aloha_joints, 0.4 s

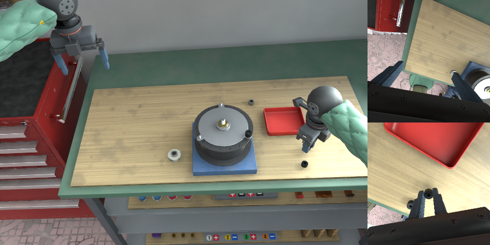R joints 101 85 -91 110 94 -99 -10, 623 -601 41, 0 0 -100, 59 -81 0, 18. L joints 126 24 -104 80 -58 97 -126, 810 43 323, 0 0 -100, 0 -100 0, 110. Torso joints 470. Camera 57 -214 930, 64 0 -77, -10 -99 -8
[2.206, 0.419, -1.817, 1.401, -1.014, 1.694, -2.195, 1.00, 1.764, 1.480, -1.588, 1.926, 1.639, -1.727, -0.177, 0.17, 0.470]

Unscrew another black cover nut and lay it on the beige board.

[2.206, 0.418, -1.817, 1.401, -1.014, 1.694, -2.195, 1.00, 1.741, 1.482, -1.586, 1.927, 1.634, -1.710, 0.010, 0.28, 0.470]
